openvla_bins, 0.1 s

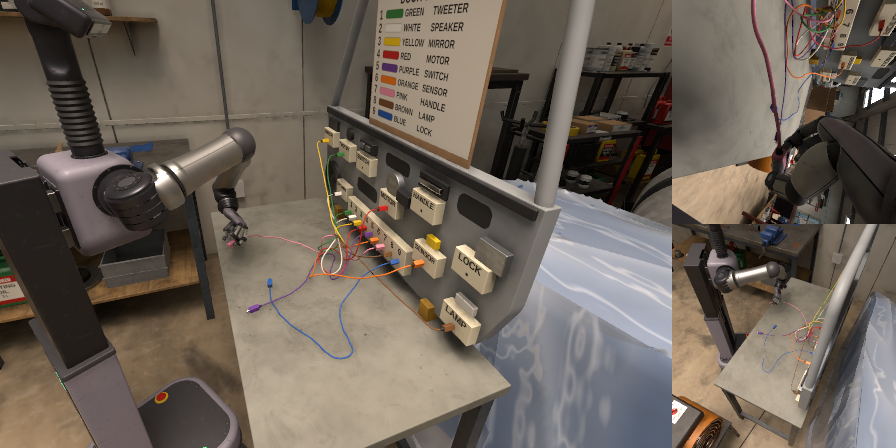R -331 67 1087, -28 94 -22, 92 20 -33, 4, tips 15 27 91, 15 49 92, 5 38 53, -8 36 48. Base. Camera 673, 3 -88 -48

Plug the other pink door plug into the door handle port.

128 128 129 128 128 128 0 128 128 128 128 128 128 128 128 128 128 128 128 124 122 128
